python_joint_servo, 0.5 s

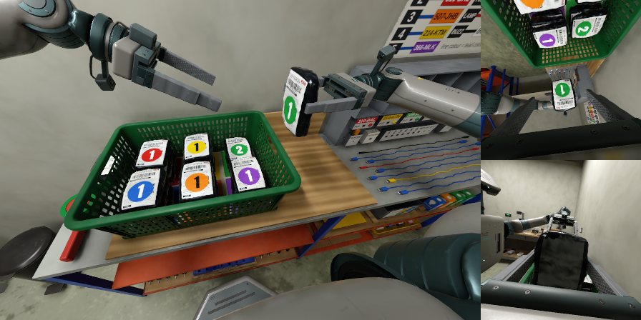R joints 103 87 -98 112 -3 59 -83, 475 -302 407, 11 99 -4, 99 -11 0, 119. L joints 112 35 -89 109 -40 42 -33, 500 -80 444, -11 -86 -50, 99 -13 0, 128. Torso joints 628. Base. Head -18 46. Camera 131 -27 594, 66 -22 -72, -31 -95 0
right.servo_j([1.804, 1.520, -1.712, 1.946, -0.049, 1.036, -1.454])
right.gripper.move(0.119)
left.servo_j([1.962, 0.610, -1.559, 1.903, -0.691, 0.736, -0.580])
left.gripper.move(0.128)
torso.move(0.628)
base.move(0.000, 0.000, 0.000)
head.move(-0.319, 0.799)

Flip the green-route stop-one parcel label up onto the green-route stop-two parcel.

right.servo_j([1.745, 1.400, -1.728, 2.014, 0.457, 0.887, -1.853])
right.gripper.move(0.109)
left.servo_j([1.894, 0.393, -1.546, 1.817, -0.702, 0.478, -0.579])
head.move(-0.316, 0.800)
